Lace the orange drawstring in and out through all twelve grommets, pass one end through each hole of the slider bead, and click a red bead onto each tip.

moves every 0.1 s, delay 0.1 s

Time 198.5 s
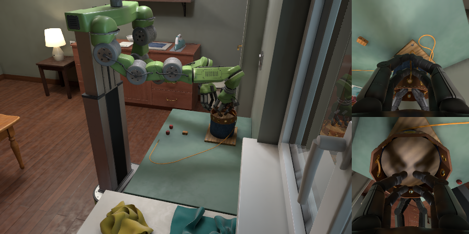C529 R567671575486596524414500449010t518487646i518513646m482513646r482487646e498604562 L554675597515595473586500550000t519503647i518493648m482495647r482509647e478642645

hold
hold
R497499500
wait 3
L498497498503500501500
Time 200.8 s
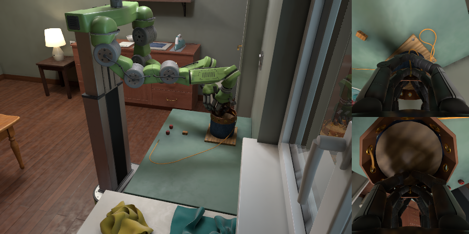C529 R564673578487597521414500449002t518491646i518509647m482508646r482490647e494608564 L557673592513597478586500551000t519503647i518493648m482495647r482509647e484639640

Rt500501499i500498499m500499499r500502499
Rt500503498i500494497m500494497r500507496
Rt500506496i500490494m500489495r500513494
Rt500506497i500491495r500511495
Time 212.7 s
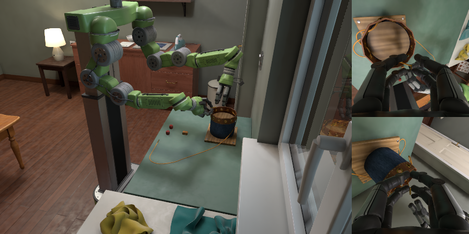C529 R547662568564547561487428568000t518493646i518506646m482508646r482491646e435635558 L563652567476591467467460414014t519515647i518485647m482485646r482515646e511607625

L496508494500504502500
L496510494500504502500
L497509495
L496509497500501500500
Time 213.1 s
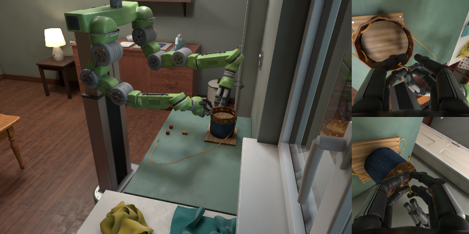C529 R547662568564547561487428568000t518493646i518506646m482508646r482491646e435635558 L562654565473591468465460416014t519515647i518485647m482485646r482515646e512608623

L496507498
L497504499
hold
hold
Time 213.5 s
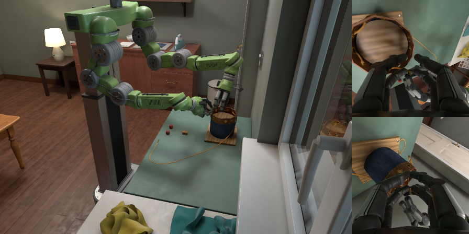C529 R547662568564547561487428568000t518493646i518506646m482508646r482491646e435635558 L561658564472591468464460416014t519515647i518485647m482485646r482515646e512609623

hold
Lt500495500i500504500m500504500r500496500
Li500505500m500505500r500495500
L499499501t500495500i500505500m500505500
Lt500495500i500505500m500505500r500495500
Lt500495500i500505500m500505500r500495500
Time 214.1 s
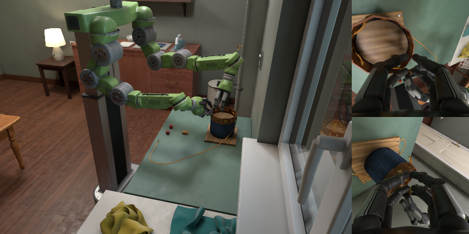C529 R547662568564547561487428568000t518493646i518506646m482508646r482491646e435635558 L561658564472591468464460416005t519510647i518489647m482489647r482511647e512610623

Lt500495500i500505500m500505500r500495500
Lt500495500i500505500m500501500r500499500
Lt500494499i500506499r500500499
Lt500494499i500507499
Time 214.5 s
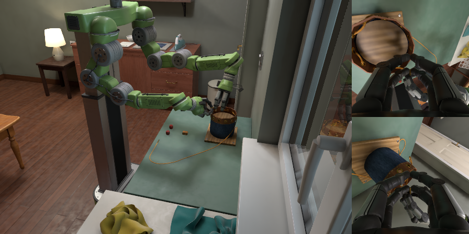C529 R547662568564547561487428568000t518493646i518506646m482508646r482491646e435635558 L561658564472591468464460416000t519506647i518492648m482491648r482509648e512609623

Lt500496498i500507497m500507498r500494498
Lt500493496i500512494m500512495r500488496
Lt500489494i500517491m500516493r500483493
Lm500516493
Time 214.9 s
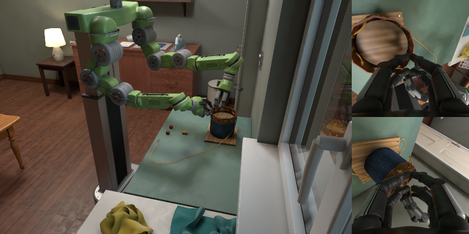C529 R547662568564547561487428568000t518493646i518506646m482508646r482491646e435635558 L561658564472591468464460416000t519505648i518493648m482492647r482509647e512609623

hold
Lr500484493
Rt500500499i500499500m500498499r500503499
Rt500496500i500504500m500503500r500499499
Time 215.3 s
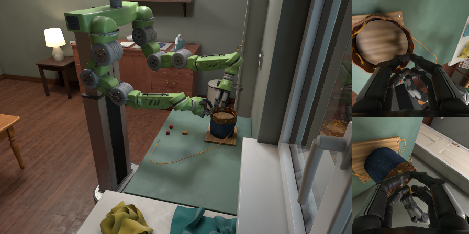C529 R547662568564547561487428568000t518493646i518506646m482508646r482491646e435635558 L561658564472591468464460416000t519504647i518494647m482492647r482508647e512609623

Rt500493501i500508501m500506501r500495500
Rt500493501i500508501m500507500r500494500
hold
hold
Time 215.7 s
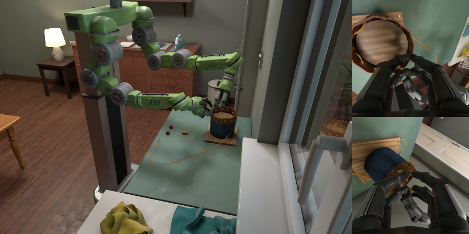C529 R547662568564547561487428568010t518487647i518513646m482512647r482487646e435635558 L561658564472591468464460416000t519504647i518494647m482492647r482508647e512609623

hold
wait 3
R493499499
R487498498
R483499499499500502500
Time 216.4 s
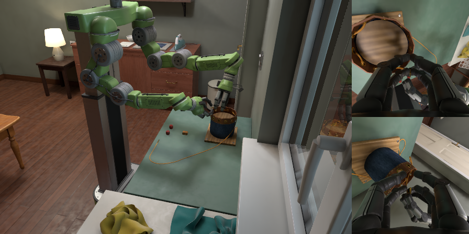C529 R547662568564547561487428568014t518485647i518515647m482515646r482485646e434635558 L561658564472591468464460416000t519504647i518494647m482492647r482508647e512609623

R483500502499501504500
R487505511497504510500
R492510520495506516500
R494516529494509521500
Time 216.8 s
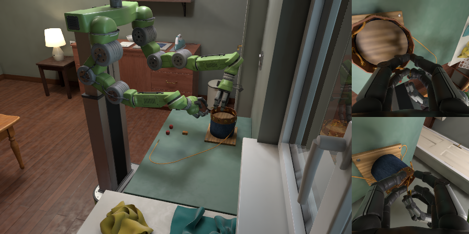C529 R540663569562552559494429570014t518485647i518515647m482515646r482485646e429633560 L561658564472591468464460416000t519504647i518494647m482492647r482508647e512609623

R494519533493511524500
R493519534493513523500
R494516530493512520500
R495513524495510515500
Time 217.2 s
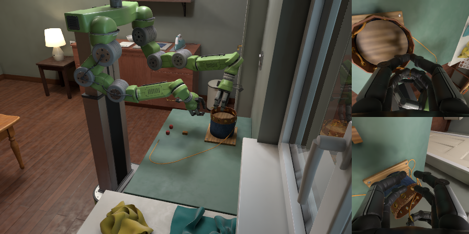C529 R538671581550575544526439575014t518485647i518515647m482516646r482485646e430632562 L561658564472591468464460416000t519504647i518494647m482492647r482508647e512609623

R496509517496507511500
R497505510498504506500
hold
hold
